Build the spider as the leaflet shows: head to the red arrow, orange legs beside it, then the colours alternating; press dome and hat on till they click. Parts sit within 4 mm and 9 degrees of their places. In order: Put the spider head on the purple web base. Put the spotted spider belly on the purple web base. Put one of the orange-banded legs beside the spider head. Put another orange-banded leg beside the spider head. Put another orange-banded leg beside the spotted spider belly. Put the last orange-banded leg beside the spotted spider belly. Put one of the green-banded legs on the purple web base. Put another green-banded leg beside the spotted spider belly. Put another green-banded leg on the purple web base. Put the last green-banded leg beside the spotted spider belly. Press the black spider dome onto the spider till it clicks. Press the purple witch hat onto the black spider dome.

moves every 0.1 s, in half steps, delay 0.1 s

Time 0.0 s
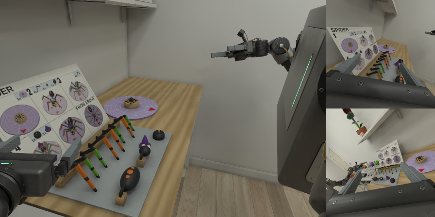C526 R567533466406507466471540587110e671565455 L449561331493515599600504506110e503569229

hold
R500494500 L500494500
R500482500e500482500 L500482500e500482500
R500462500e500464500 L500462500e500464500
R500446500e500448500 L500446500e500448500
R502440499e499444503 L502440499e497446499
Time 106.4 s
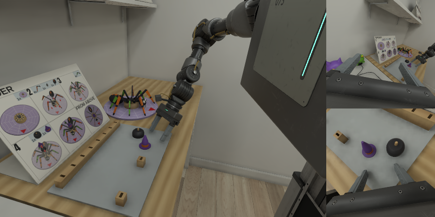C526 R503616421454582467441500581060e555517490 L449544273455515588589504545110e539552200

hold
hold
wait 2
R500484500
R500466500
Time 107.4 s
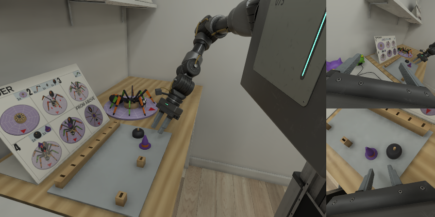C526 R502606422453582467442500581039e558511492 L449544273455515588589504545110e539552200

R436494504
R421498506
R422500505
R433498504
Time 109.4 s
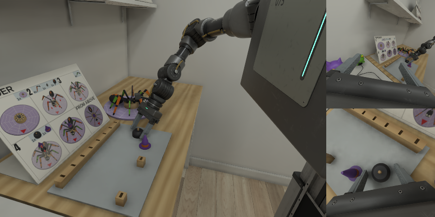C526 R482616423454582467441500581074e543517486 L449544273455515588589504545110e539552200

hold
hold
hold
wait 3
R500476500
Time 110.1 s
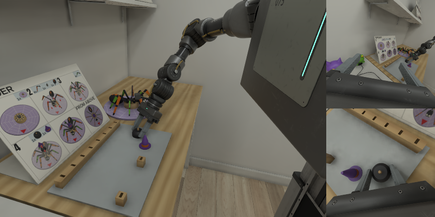C526 R482616423454582467441500581051e543517486 L449544273455515588589504545110e539552200

R500446500
R496408509500506500500
R494386522500514500500e537438525
R484380553500532500500e548432528
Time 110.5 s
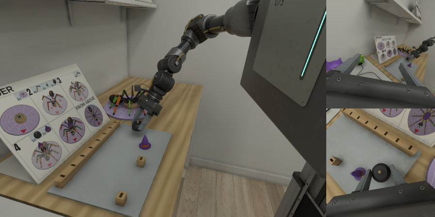C526 R482601425452582468445500583051e548509489 L449544273455515588589504545110e539552200

R473394587500550500500
R463432618500568500500
R460466636500578500500
R459490643500584500500
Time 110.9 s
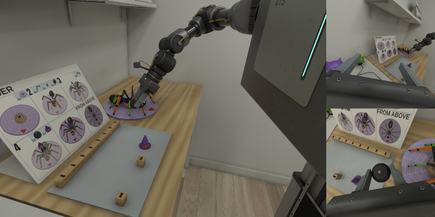C526 R476586444444582488480500598051e556502492 L449544273455515588589504545110e539552200

R461498646502586499500
R460500645502586499500
R463502645502586499500e457492490
R465510644500584500500e446494482
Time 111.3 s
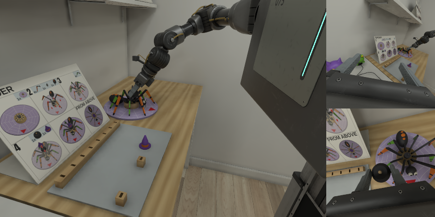C526 R469586471446582519533501594051e553501492 L449544273455515588589504545110e539552200

R468522638502582499500
R475546618502570499500
R482560589502554499500
R490562554502534499500
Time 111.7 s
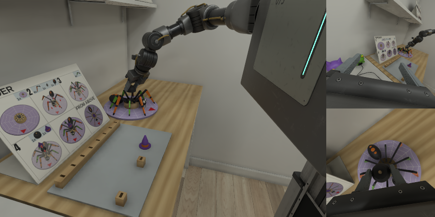C526 R464593493460583540571500570051e542503487 L449544273455515588589504545110e539552201

R496550525501516502500
R499530507501506502500
hold
hold
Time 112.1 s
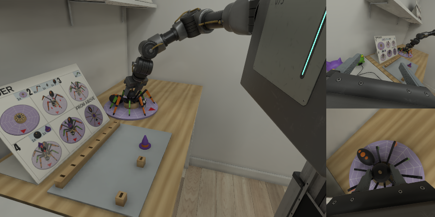C526 R464600497463582544577500564051e538507486 L449544273455515588589504545110e539552201

hold
R500502500
R502504499
R503508501
R502510499
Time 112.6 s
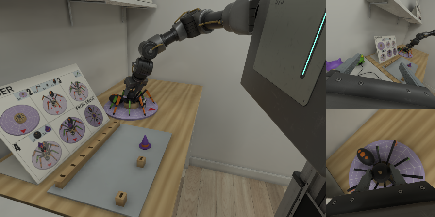C526 R464601497463582544577500564051e538507485 L449544273455515588589504545110e539552201

R500510500
R500512500
R501512502
R502512499
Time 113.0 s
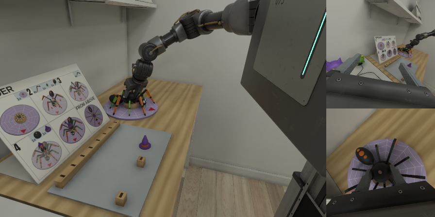C526 R464603497463582544576500564051e538508485 L449544273455515588589504545110e539552201

R500512500
R500512500
R500510500
hold
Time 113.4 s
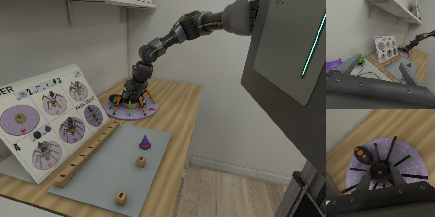C526 R464604497463582544577500564051e537509485 L449544273455515588589504545110e539552201

hold
hold
R500510500
hold
R500510500
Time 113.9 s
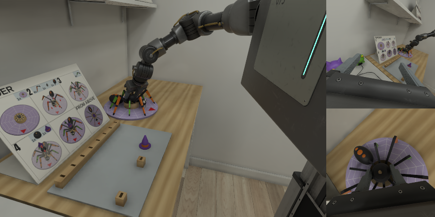C526 R464604497463582544577500564051e537509485 L449544273455515588589504545110e539552201

hold
hold
R500504500
R500498500500500500500
R500496500
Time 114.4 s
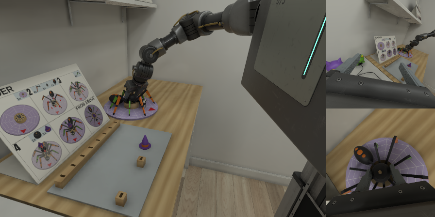C526 R464604497463582544577500564051e537509485 L449544273455515588589504545110e539552201

hold
hold
R500498500500500500510
R500498500500500500508
hold
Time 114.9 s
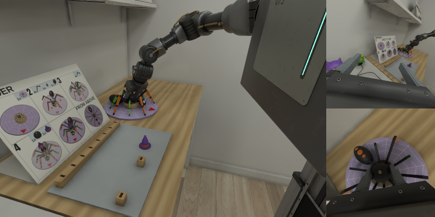C526 R464604497463582544577500564054e537509485 L449544273455515588589504545110e539552201

hold
hold
R500496500
R500474500
R500446500
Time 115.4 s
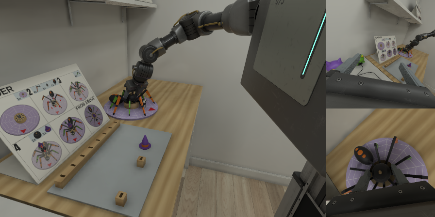C526 R464603497463582544577500564059e538508485 L449544273455515588589504545110e539552201

R501420497500498500500e517458513
R503414489500496500500
R509434467500484500500
R516466440503472501493
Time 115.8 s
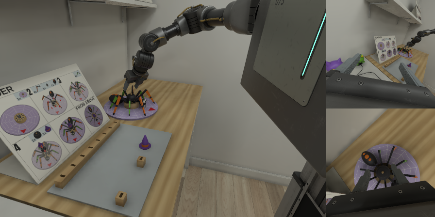C526 R464588494461582543574501567059e542501488 L449544273455515588589504545110e539552201

R529492401503452501500
R536500369502438503500
R544500351502428503500
R547500340501424506500
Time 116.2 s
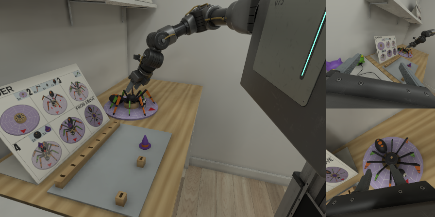C526 R470587473447580528546500589052e551502491 L449544273455515588589504545110e539552201

R548498337501422506500e536504511
R550500333500422504500e522508506
R549500336499422505500e510510501
R551502335498422504500e498522497
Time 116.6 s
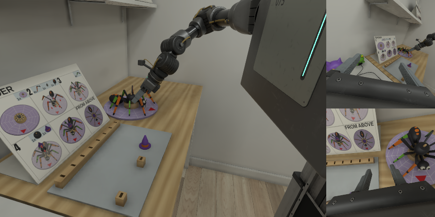C526 R479587442438578500498499600052e555503492 L449544273455515588589504545110e539552200

R554510336496422505500e484528493
R552522341496426505500e467536487
R547544365496436505500
R536560394498450504500
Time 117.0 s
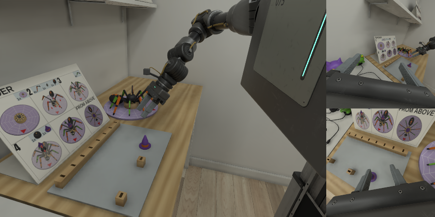C526 R488591414443576470454500589052e550509490 L449544273455515588589504545110e539552200

R523564436499468503500
R511552471498484501500
R504532491
hold
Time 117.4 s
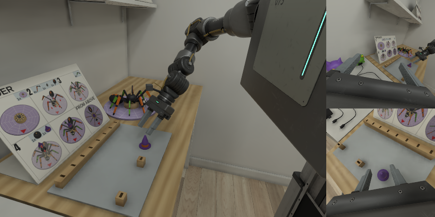C526 R491600405447576462441500581052e546517487 L449544273455515588589504545110e539552201

hold
hold
R500514500
R502530499
R503550501
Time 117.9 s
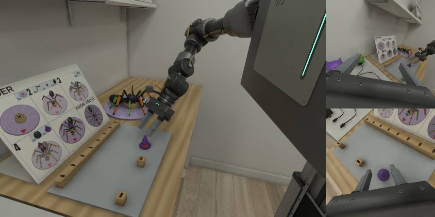C526 R491602405447576461441500581052e545519486 L449544273455515588589504545110e539552201

R501558502
R500556500
R500544500
R500526500
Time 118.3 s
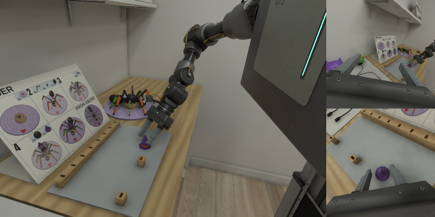C526 R491612405447576461441500581052e544525484 L449544273455515588589504545110e539552201

hold
hold
R501498502500500500463
hold
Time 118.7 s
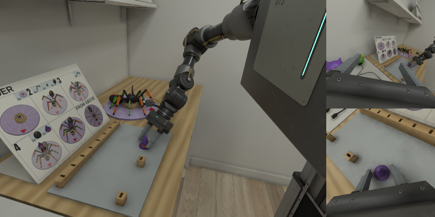C526 R491615405447576461441500581052e544526483 L449544273455515588589504545110e539552201

R500500500
hold
hold
hold
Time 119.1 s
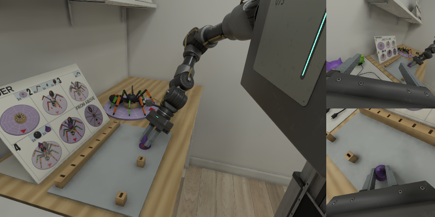C526 R491615405447576461441500581026e544526483 L449544273455515588589504545110e539552201

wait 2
R500472500e499480507
R500442500e503462514
R499414503e513446523
R498412508500504500500e516446521
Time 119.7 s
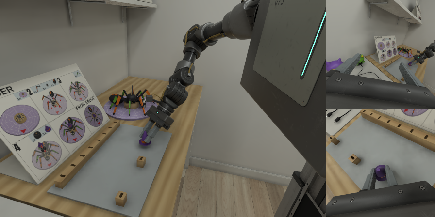C526 R491606405447576461441500581026e545520486 L449544273455515588589504545110e539552201

R487434533500516500500e524454521
R477466564500530500500e529468518
R462484607500550500500e539472519
R453484635500564500500
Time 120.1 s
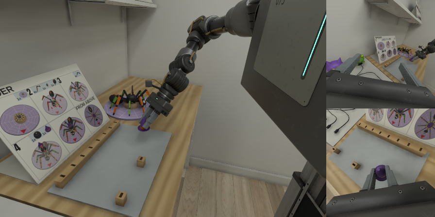C526 R488597416441576471456500590026e550513489 L449544273455515588589504545110e539552201

R447478657500574500500
R448474663500576500500
R445468667503578501500
R449468665502578499500
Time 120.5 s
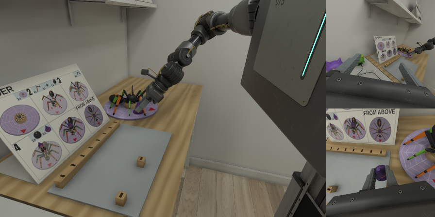C526 R478592446434575501503501600026e557507492 L449544273455515588589504545110e539552201

R450468662502578499500
R451470664500578500500e465474495
R452478663502578499500
R457490655502574499500
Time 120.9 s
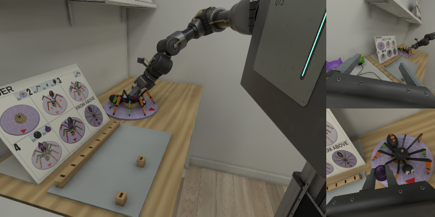C526 R469587476443575532550501586026e553503491 L449544273455515588589504545110e539552200

R467512624502562499500
R475526593502546499500
R486532552502528499500
R492526523
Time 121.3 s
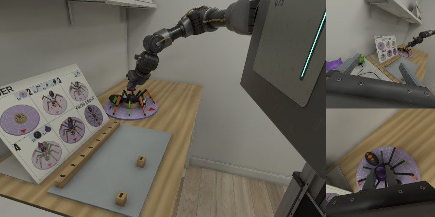C526 R464590496457576549575501566026e543504488 L449544273455515588589504545110e539552200

R499518503
hold
R502502499500500500500
hold
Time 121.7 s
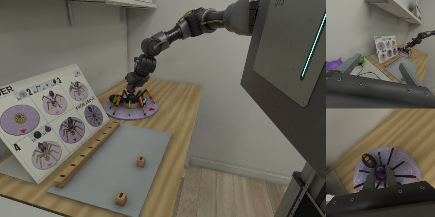C526 R464592496457575550576500565026e542506488 L449544273455515588589504545110e539552200

R500500500
R500502500
R499504498
R501508497
R501510497
R500512500
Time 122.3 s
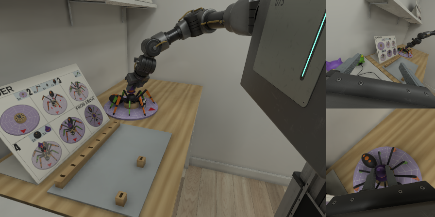C526 R464593496457576550576500565026e542506487 L449544273455515588589504545110e539552200

R500512500
R500512500
R500510500
R500512500
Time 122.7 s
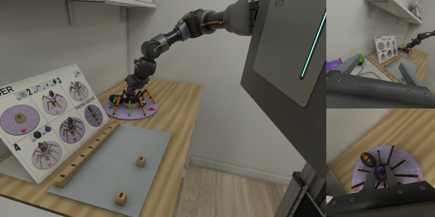C526 R464596496457575550576500565026e541507487 L449544273455515588589504545110e539552200

R500512500
R500510500
hold
hold
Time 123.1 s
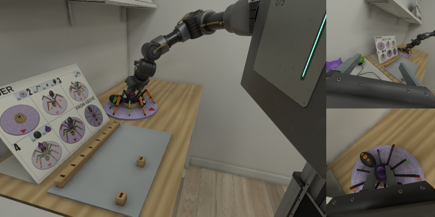C526 R464597496457575550576500564026e541508487 L449544273455515588589504545110e539552200

hold
R500500500500500500500
R500496500
hold
hold
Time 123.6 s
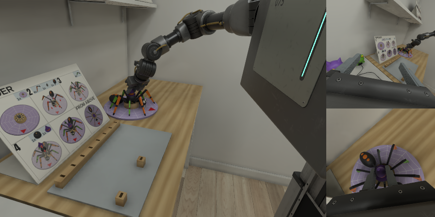C526 R464597496457575550576500565026e541508487 L449544273455515588589504545110e539552200

hold
R500496500500500500510
R500498500
hold
hold
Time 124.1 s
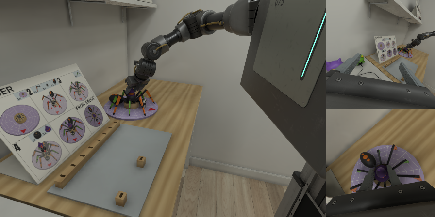C526 R464597496457575550576501564036e541508487 L449544273455515588589504545110e539552200

hold
R500496500
R500476500
R500448500
R499410498
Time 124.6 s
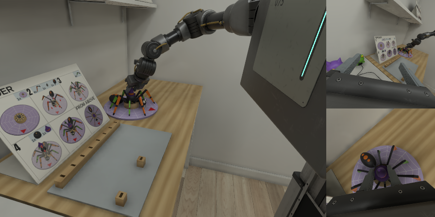C526 R464593496457575550576501565036e542506487 L449544273455515588589504545110e539552200

R501384497500500500540e517448513
R508372493501500502540
R516380488503500501540
R528414480505500501540
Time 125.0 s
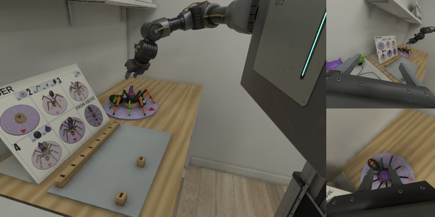C526 R466571495456575550576501565055e547497490 L449544273455515588589504545110e539552201

R534446474506500503500
R537480472506502503500
R534492474505502504500
R523500480504500502500
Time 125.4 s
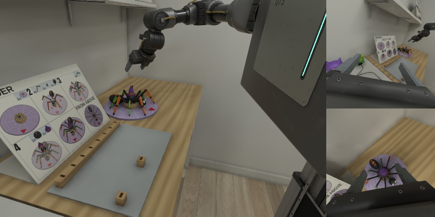C526 R472564490455571553576500565080e548495490 L449544273455515588589504545110e539552201

R514500488503500501500
hold
hold
hold
